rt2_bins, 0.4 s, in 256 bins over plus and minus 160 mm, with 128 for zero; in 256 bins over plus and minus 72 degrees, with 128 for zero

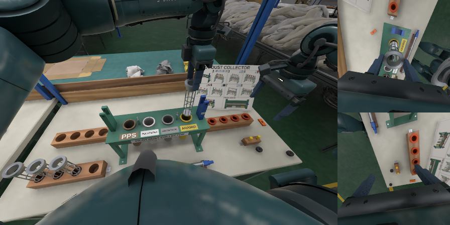R 338 -408 329, -1 0 -100, 100 0 -1, 110. L 428 -151 399, 0 0 -100, -100 0 0, 54. Base. Head -10 48. Camera 107 -13 617, 66 -11 -75, -17 -99 0

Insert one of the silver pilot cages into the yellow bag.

0 128 128 128 128 128 128 0 128 128 109 128 128 128 143 128 128 128 128 128
